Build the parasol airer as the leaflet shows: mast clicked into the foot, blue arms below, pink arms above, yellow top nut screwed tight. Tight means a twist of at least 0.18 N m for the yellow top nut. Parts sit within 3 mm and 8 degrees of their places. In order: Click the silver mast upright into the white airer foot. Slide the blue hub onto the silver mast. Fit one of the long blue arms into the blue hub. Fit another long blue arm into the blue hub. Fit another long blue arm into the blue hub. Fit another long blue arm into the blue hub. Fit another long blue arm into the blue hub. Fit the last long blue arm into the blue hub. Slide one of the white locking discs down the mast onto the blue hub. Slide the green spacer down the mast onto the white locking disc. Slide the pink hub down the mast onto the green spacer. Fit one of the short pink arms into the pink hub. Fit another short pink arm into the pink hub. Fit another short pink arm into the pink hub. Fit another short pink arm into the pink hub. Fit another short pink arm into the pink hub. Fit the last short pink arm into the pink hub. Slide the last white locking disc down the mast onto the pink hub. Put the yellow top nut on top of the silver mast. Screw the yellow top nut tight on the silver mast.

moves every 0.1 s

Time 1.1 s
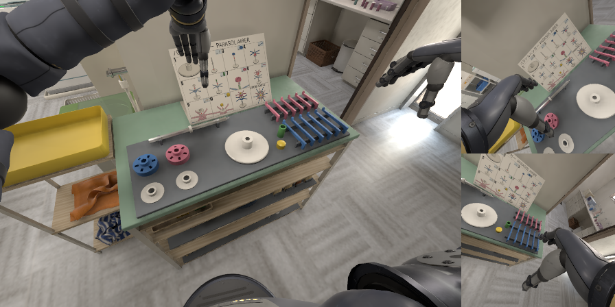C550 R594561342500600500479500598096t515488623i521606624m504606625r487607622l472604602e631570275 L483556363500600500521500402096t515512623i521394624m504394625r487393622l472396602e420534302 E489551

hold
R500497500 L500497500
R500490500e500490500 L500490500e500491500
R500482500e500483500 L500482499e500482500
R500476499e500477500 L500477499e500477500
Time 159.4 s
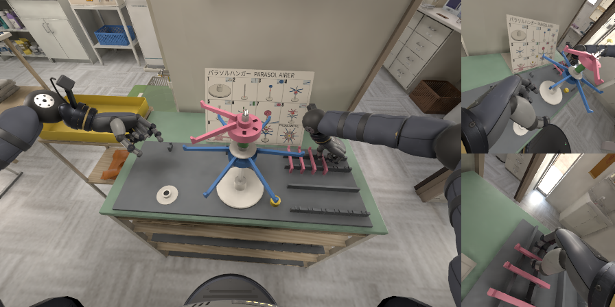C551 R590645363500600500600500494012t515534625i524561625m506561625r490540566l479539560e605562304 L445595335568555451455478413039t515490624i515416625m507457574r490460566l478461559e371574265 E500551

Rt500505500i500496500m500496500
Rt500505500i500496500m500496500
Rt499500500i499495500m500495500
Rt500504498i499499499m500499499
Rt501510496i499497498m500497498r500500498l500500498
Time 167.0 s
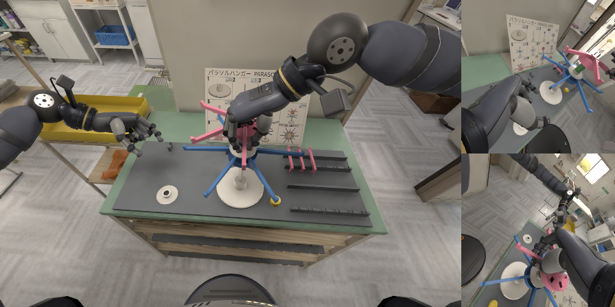C551 R508575317496600497400496504006t515537624i523558625m506558625r490543556l478542551e610534298 L445595335568555451455478413039t515490624i515416625m507457574r490460566l478461559e371574265 E500551

R500498500t500497500i500504500m500504500
R500496500t500491500i500508500m500508500r500499502l500499501
R501488500t500489500i500509500m500509500r500500504l501498505
R504479502500500499500r500499504l500499503e500490497
R518475509502500497500t500495500r501497504l501498505e506489491
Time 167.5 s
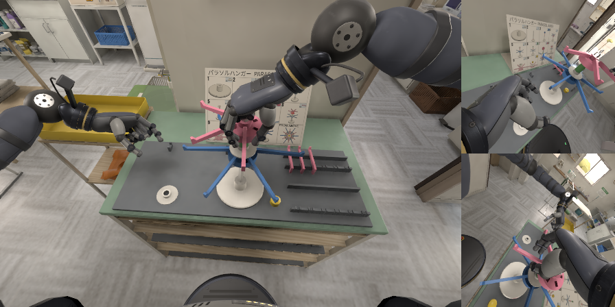C551 R509569317496600497400496504026t515526624i523568625m506568625r490543560l478540554e610532298 L445595335568555451455478413039t515490624i515416625m507457574r490460566l478461559e371574265 E500551

R533478518503500496500r500498504l501499504e512494486
R544494525r500499504l501499504e518506484
R547512529500500499500m500501500r500501503
R543528532r500500502
R537537532r500500502l500500501
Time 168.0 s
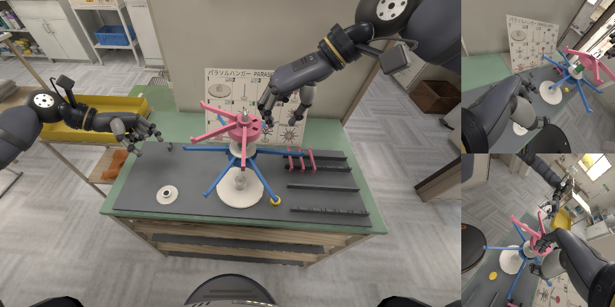C551 R530570331499600500400499504030t515525624i523569625m506569625r490541565l479539559e619537291 L445595336568555451455478413039t515490624i515416625m507457574r490460566l478461559e370574265 E500551

R531543531500501499500
R527546529e505518497
R525549528e502517500
R523550527
R521552525
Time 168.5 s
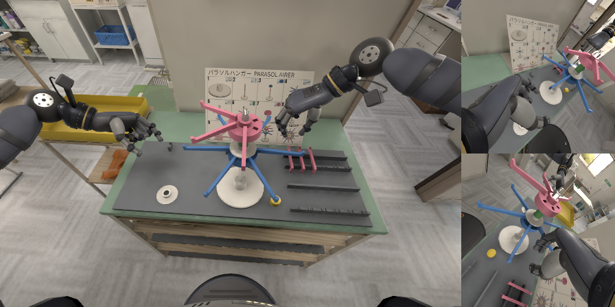C551 R545595347500600499400500505030t515524624i523569625m506570625r490541566l479539560e621548290 L445595336568555451455478413039t515490624i515416625m507457574r490460566l478461559e371574265 E500551

R519553524501501500500
R518553523e493520508 L500500500
R518553522
R516551521
R514547518
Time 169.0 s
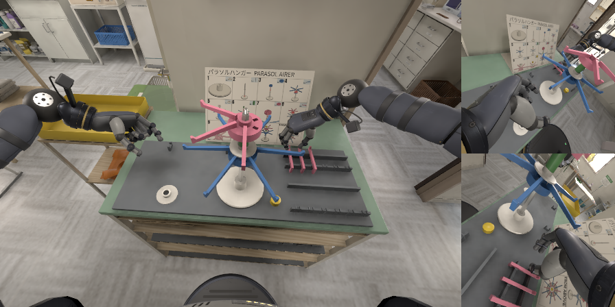C551 R555624360499600499400500506030t515524624i523569625m506570625r490541566l479539560e616560295 L445594336568555451455478413039t515490624i515416625m507457574r490460566l478461559e371574265 E500551

R510535513
R506521508
R503509503
hold
hold
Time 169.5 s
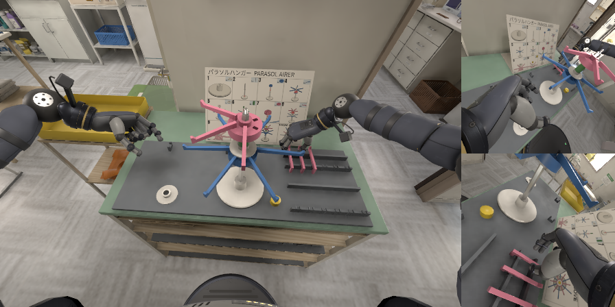C551 R558635364500600500400500506030t515524624i523569625m506570625r490541566l479539560e613566297 L445594336568555451455478413039t515490624i515416625m507457574r490460566l478461559e371574265 E500551

hold
R500508501t500504500i500496500m500497500e497499503
R500516501t500505500m500496500e495505503
R500519500i500495500m500496500e495508503
R500519499t500504500i500495500m500496500e496509501
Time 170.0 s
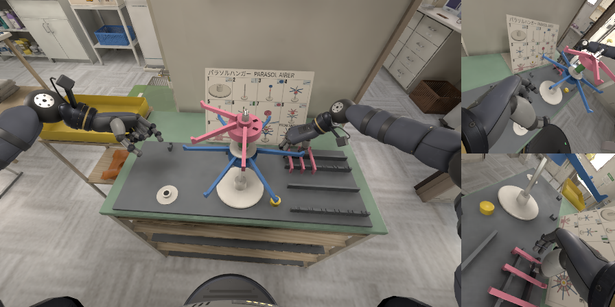C551 R558641364500600500400500506022t515529624i523565625m506566625r490541566l479539560e612568298 L445595335568555451455478413039t515490624i515416625m507457574r490460566l478461559e371574265 E500551

R500514500t500504500i500495500m500496500
R500509500t500504500i500495500m500496500
R500504500t500504500i500495500m500496500
Rt500504500i500495500m500496500
Rt500504500i500495500m500496500
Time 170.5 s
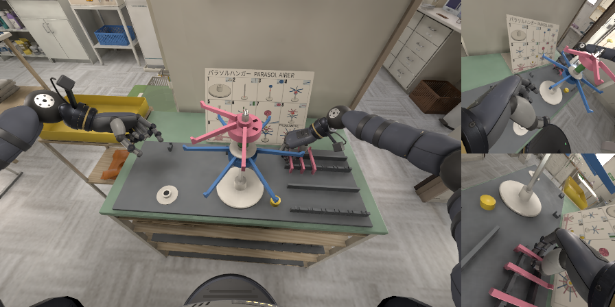C551 R558645364500600500400500506011t515534624i523558625m506561625r490541566l479539560e610571298 L445595335568555451455478413039t515490624i515416625m507457574r490460566l478461559e371574265 E500551

Rt500504500i500495500m500496500
Ri500497500m500496500
Rt500500499i500500499m500496500
Rt500502499i500497499m501500500
Rt501508498i499495499m500498499r500500499l500500499
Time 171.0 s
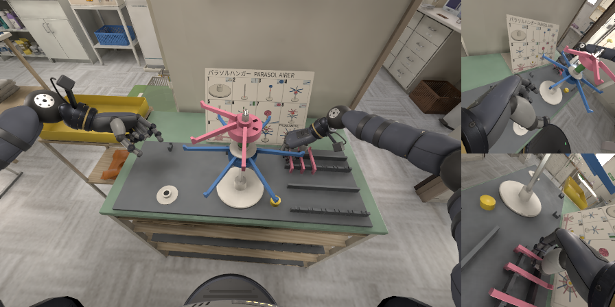C551 R558645364500600500400500506006t515535624i524556626m506556625r490541566l479539560e610570298 L445595335568555451455478413039t515490624i515416625m507457574r490460566l478461559e371574265 E500551

Rt501514496i499492498m500497498r500500497l501500497
R500498499t501516495i498491497m499494497
R500489500r500500497
R501479500i497490496r500500497l501500497
R501474500t502515495m500494497
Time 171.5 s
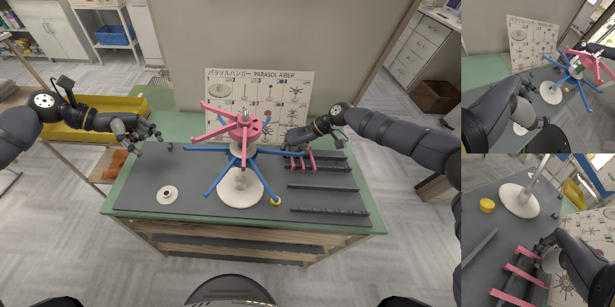C551 R558641364500600500400500506003t514537624i524555626m506556625r490540562l479539556e612568297 L445595335568555451455478413039t515490624i515416625m507457574r490460566l478461559e371574265 E500551

R499476499r500500497
R499485500i498491497r500500497l500500498
R500495500
hold
Rr500501498l500501498
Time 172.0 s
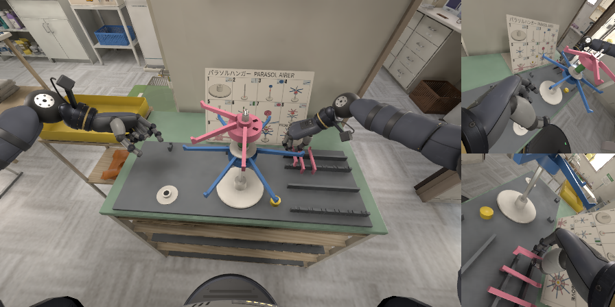C551 R558634364500600500400500506003t514537624i523554626m507556625r490540559l479539553e613566297 L445595335568555451455478413039t515490624i515416625m507457574r490460566l478461559e371574265 E500551

R500499500
R498492499
R496483498t503515495r499501499l500501499
R494469496e505483499
R491457494e507477497
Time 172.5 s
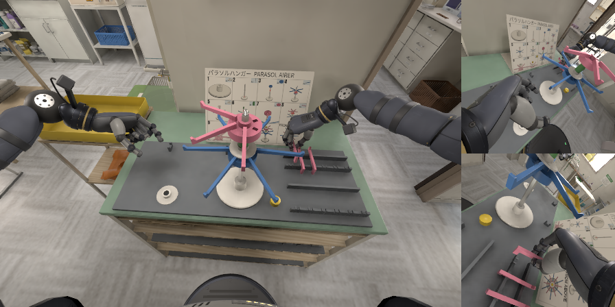C551 R556624363500600500400500506003t515537624i524554626m507556625r490542557l478541551e614562296 L445595335568555451455478413039t515490624i515416625m507457574r490460566l478461559e371574265 E500551

R487447494r500502499l500501500e505476498
R484444494e502477500
R482444495e499475502 Le500501500
R479446496499501500500
R475446498
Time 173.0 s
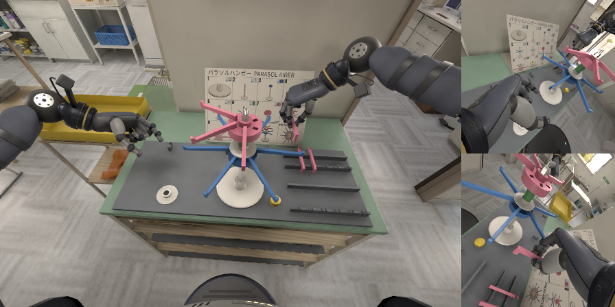C551 R546594360500600500400500507003t515537624i524554626m507556625r490543556l478542551e615549296 L445595335568555451455478413039t515490624i515416625m507457574r490460566l478461559e371574265 E500551

R472447499500501500500
R469449499500501500500e484475511
R465452498500502500500e481474512
R461457498500502500500e477474513
R457463496499502500500
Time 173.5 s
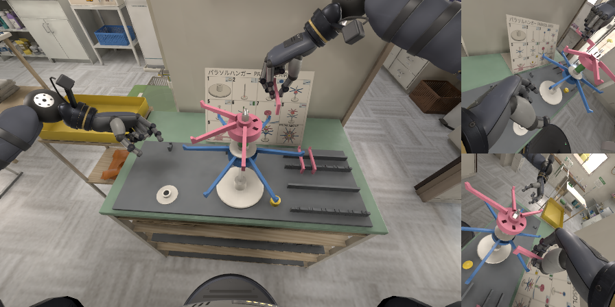C551 R527568359500600500400500509003t515537624i524554626m507556625r490543556l478542551e606535303 L445595336568555451455478413039t515490624i515416625m507457574r490460566l478461559e371574265 E500551

R454479493499503501500
R456494491499503503500
R468504492498502503500
R482507494498501503500
R493505497
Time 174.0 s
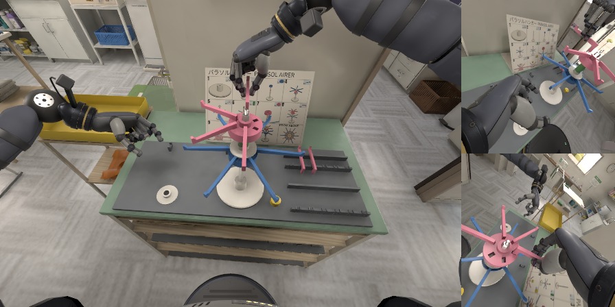C551 R510567355497600497401497513003t515537624i524554626m507556625r490543556l478542551e597533308 L445595335568555451455478413039t515490624i515416625m507457574r490460566l478461559e371574265 E500551

hold
R500500500500500501500
hold
hold
R500502500
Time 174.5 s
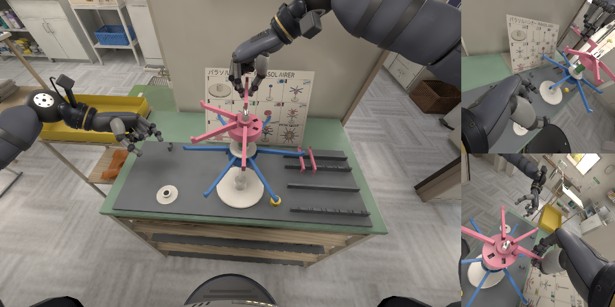C551 R510567355496600497401496513003t515537624i524554626m507556625r490543556l478542551e597533308 L445595335568555451455478413039t515490624i515416625m507457574r490460566l478461559e371574265 E500551

R500504501
R500504501
R500503500e500499500
R500504499e501498499
R500504500
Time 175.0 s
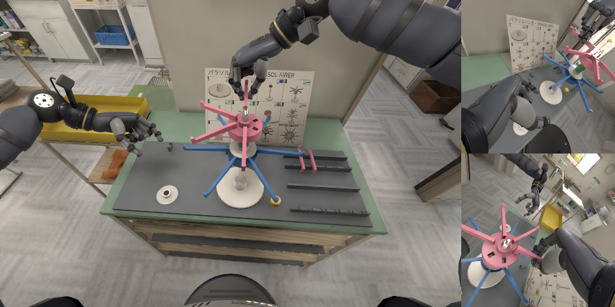C551 R510569355496600497401496513003t515537624i524554626m507556625r490543556l478542551e597534308 L445595335568555451455478413039t515490624i515416625m507457574r490460566l478461559e371574265 E500551

R500505500
R500505500
R500504500
hold
hold
hold
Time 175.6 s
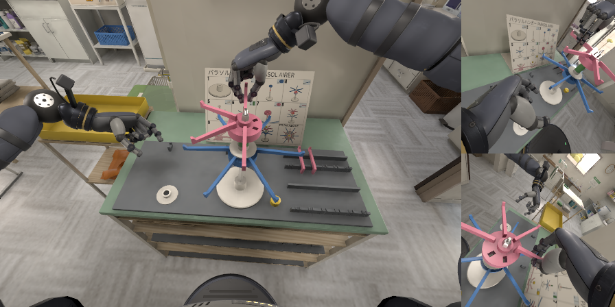C551 R510571355496600497401496513003t515537624i524554626m507556625r490543556l478542551e597535308 L445595335568555451455478413039t515490624i515416625m507457574r490460566l478461559e371574265 E500551

R500501499503499499500t504515495m499493497
R499502498504498499500
R499504499503499499500
R500506500
R500507500
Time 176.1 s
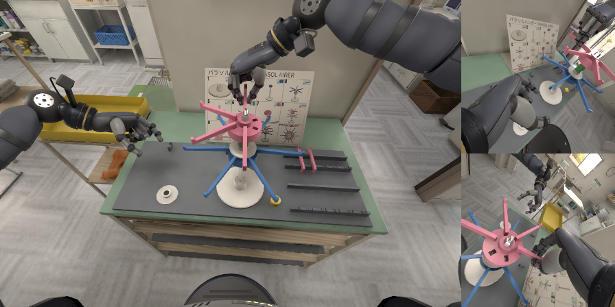C551 R509573355497600501401497512003t515537624i524554626m506556625r490543556l478542551e598535308 L445595336568555451455478413039t515490624i515416625m507457574r490460566l478461559e371574265 E500551

R500507500499500500500
hold
hold
hold
Rt502508498i499496499m500497499
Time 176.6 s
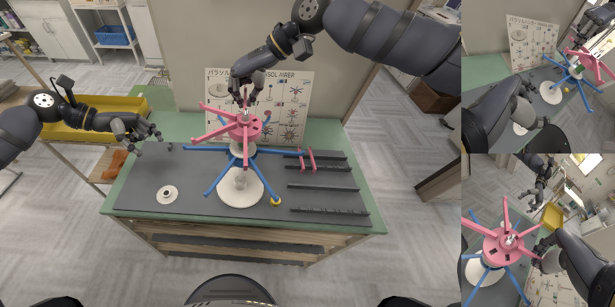C551 R509575355497600500401497512003t515537624i524554626m506556625r490543556l478542551e598536308 L445595336568555451455478413039t515490624i515416625m507457574r490460566l478461559e371574265 E500551

R500499500t501500500i500499500m500499500
Rt500498500i500501500m500501500
R500499500t500497500i500503500m500503500
R500498500t500497500i500505500m500504500
R501496500t500493500i500511500m500508500r500499502l500499501
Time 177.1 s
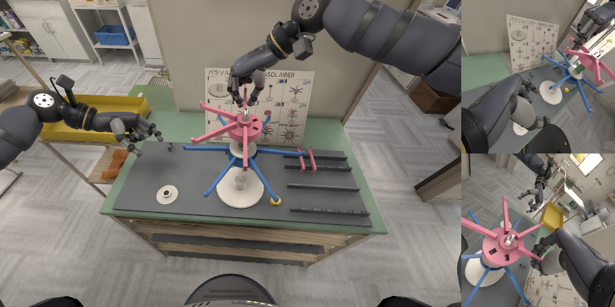C551 R509574355497600500401497512010t515533625i524557626m506559626r490543556l478542551e597536308 L445595335568555451455478413039t515490624i515416625m507457574r490460566l478461559e371574265 E500551

R501487500t500491500i500513500m500511500r500500504l500500503
R505478500i500510499r500499504l500499503
R521475503500499498500m500505500r500497504l501498506e506488493
R538482507500499497500i500501499r500497504e514492489
R547506508500499498500r500499503l500500503e521506488
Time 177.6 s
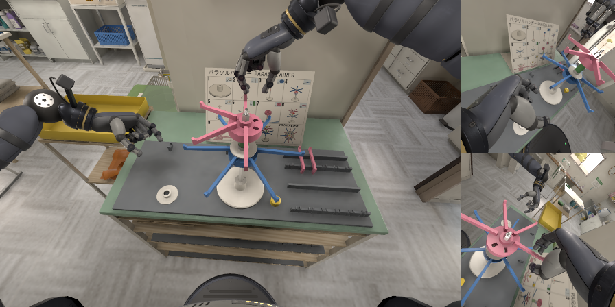C551 R518565357499600500401499511030t515525625i524570625m506569625r490540562l478539557e601532305 L446595336568555451455478413039t515490624i515416625m507457574r490460566l478461559e371574265 E500551

R548531506r500500502l500500502e526520487
R545546506500499500500r500500502e525525487
R540551505500498500500r500500502e521526488
R536553504r500500502e517524489
R534553504l501500501
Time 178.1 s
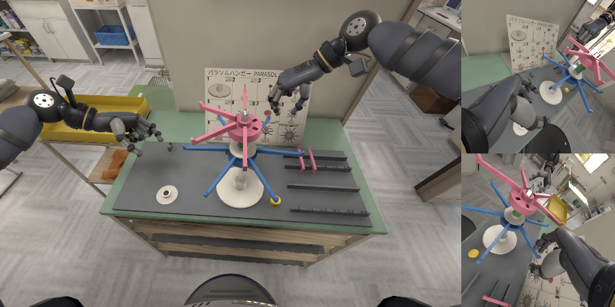C551 R539585360500600500400500508030t515524625i524569625m506569625r490540565l478539559e613544298 L445595335568555451455478413039t515490624i515416625m507457574r490460566l478461559e371574265 E500551

R533554504r500500501
R533555503500499500500
R533556504e506523493
R532556504500499499500e503521495
R529553503e501521496
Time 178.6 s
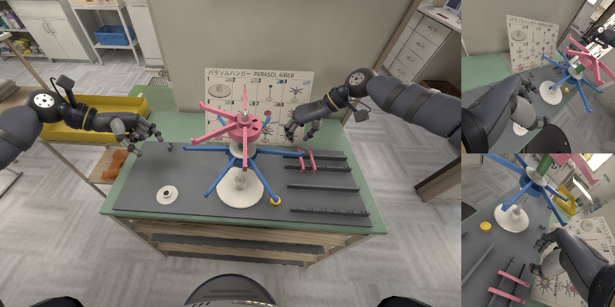C551 R557615362500600500400500507030t515524625i524569625m506569625r490540566l479539560e617558294 L445595335568555451455478413039t515490624i515416625m507457574r490460566l478461559e371574265 E500551

R526549503e499521497
R520536502e498515500
R512523501500499500500
R505510501
R501503500
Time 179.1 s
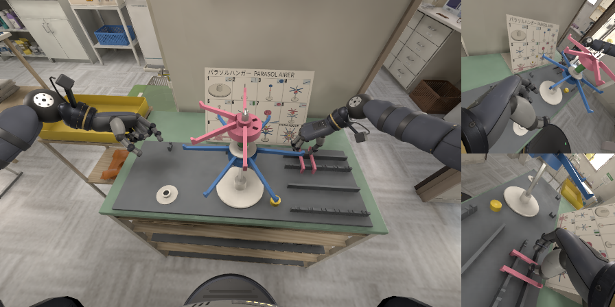C551 R568635363500600499400500506030t515524625i524569625m506569625r490540566l479539560e616565294 L445595335568555451455478413039t515490624i515416625m507457574r490460566l478461559e371574265 E500551

hold
hold
R501508500t500506500i500496500m500495500
R501516500
R500520500t500506500i500496500m500495500
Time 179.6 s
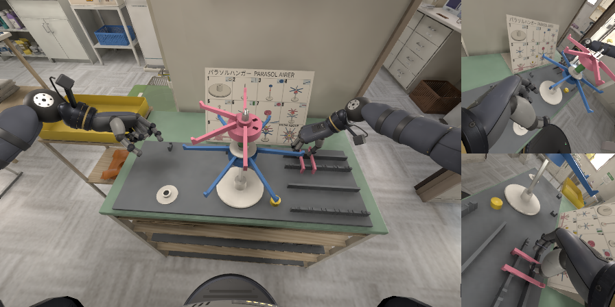C551 R568638363500600500400500506023t515528625i524567625m506566626r490540566l479539560e615567294 L445595336568555451455478413039t515490624i515416625m507457574r490460566l478461559e371574265 E500551

R499518500t500505500i500495500m500494500
R500514500t500505500m500495500
R500509500t500505500i500495500m500494500
Rt500505500i500495500m500494500
Rt500506500i500495500m500494500
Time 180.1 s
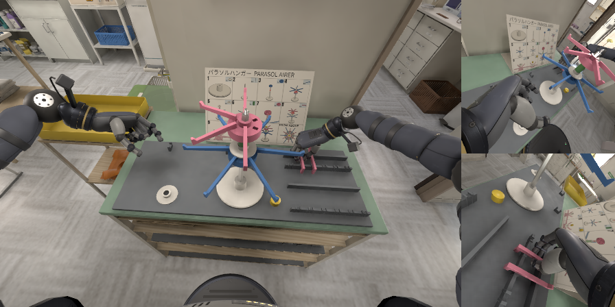C551 R568645363500600500400500506008t515535625i524560625m506558626r490540566l479539560e614570295 L445595335568555451455478413039t515490624i515416625m507457574r490460566l478461559e371574265 E500551

Rt500506500i500495500m500494500
Rt500501499i500495500m500500499
Ri500495500
Rt501510497i499498499m500495498l500500499
Rt501516495i499497498m499492497r500500497l500500497
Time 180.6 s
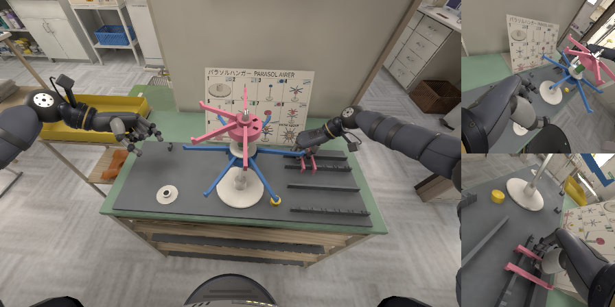C551 R568645363500600500400500506005t515536625i524555626m506556626r490540566l479539560e614570295 L445595335568555451455478413039t515490624i515416625m507457574r490460566l478461559e371574265 E500551

Rt502521494i498495497m499490497
Rt502519494i499493497m499490496r500500497
R500499500r500500497l501500498
R500490500l501501498
R500479500m499490495r500500497l501501498
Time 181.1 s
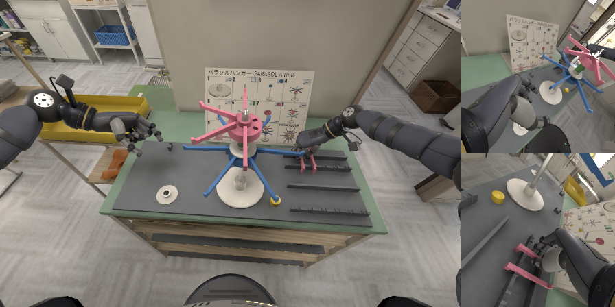C551 R568643363500600500400500506003t515538625i524556625m506556627r490540561l479540556e614569295 L445595335568555451455478413039t515490624i515416625m507457574r490460566l478461559e371574265 E500551

R500473500t501517494r500500497l500500498
R500475499e505485499
R500485499i498492497r500501497l500500498e503490499
R500495500
hold
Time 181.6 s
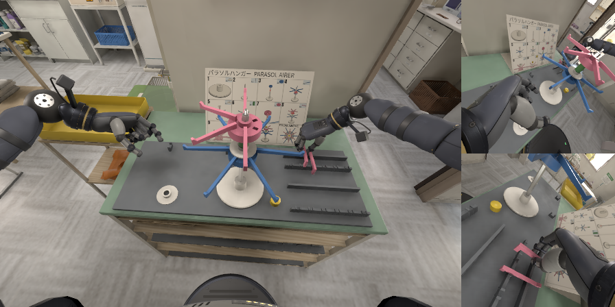C551 R568634363500600500400500506003t515538625i524557625m506556626r490540558l479540553e616565294 L445595336568555451455478413039t515490624i515416625m507457574r490460566l478461559e371574265 E500551

Rm500490495r499501499l500501498
R500498500500501500500
R497492499500502500500
R494484498501504500500r500502499
R489471496501508500500
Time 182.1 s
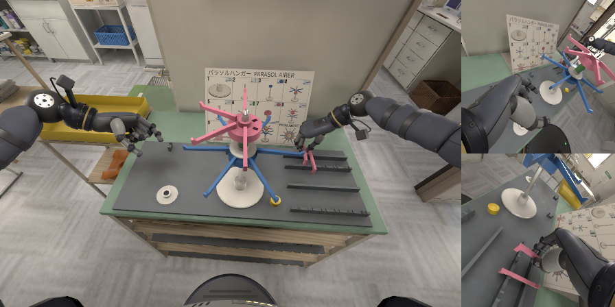C551 R567631363500600500400500509003t515538625i524557625m507556626r490542556l478541551e618563293 L445595335568555451455478413039t515490624i515416625m507457574r490460566l478461559e371574265 E500551

R484458493500511500500
R481450491500513500500e512474489
R479448491500514500500e509472492
R478447491499514501500
R477447491499515501500
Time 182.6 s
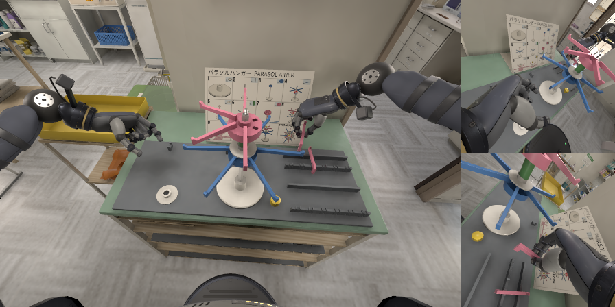C551 R557604359500600500405500533003t515538625i524557625m507556626r490543556l478541551e623550288 L445595336568555451455478413039t515490624i515416625m507457574r490460566l478461559e371574265 E500551

R477448491500516500500
R477449490500516500500e499474498
R476449489499516500500e496472500
R474451489499517500500e493471502
R471454489500518501500m499489494l500501500
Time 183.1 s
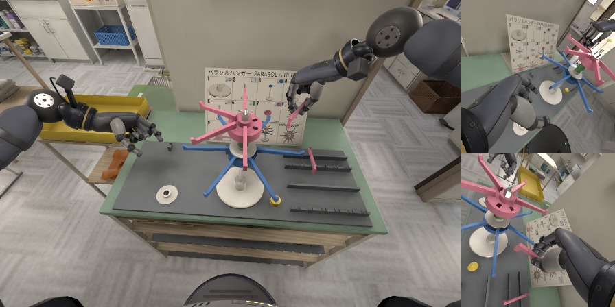C551 R544577353500600500420500560003t515538625i524557625m507556626r490543556l478541551e622536287 L445595336568555451455478413039t515490624i515416625m507457574r490460566l478461559e371574265 E500551

R468459487500519501500
R465474485501521500500
R465489485502521500500
R473501489502516500500
R484506493502509500500
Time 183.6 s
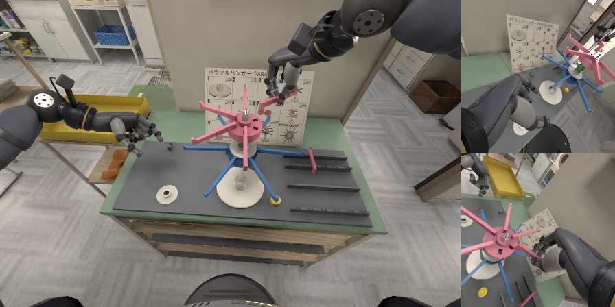C551 R527566346501600503445498583003t516538625i524556625m507555626r490543556l478542551e614524291 L446595336568555451455478413039t515490624i515416625m507457574r490460566l478461559e371574265 E500551

R493505497502504500500
hold
hold
hold
R500502500499500500500
